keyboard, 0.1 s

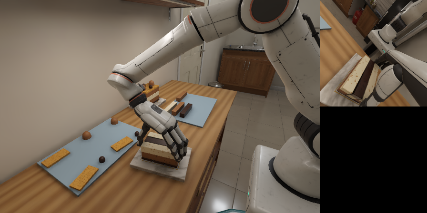R 3 422 455, -2 99 -13, 95 -2 -31, 136, tips 21 -23 171, 30 146 178, 6 142 178, -18 139 172, -39 140 150. Base. Camera 509, 0 47 88, 100 1 0

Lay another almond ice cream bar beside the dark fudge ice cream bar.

> r1 thumb 0 -2 -1 index 0 2 -1 middle 0 2 0 ring 0 1 0 little 0 2 -1
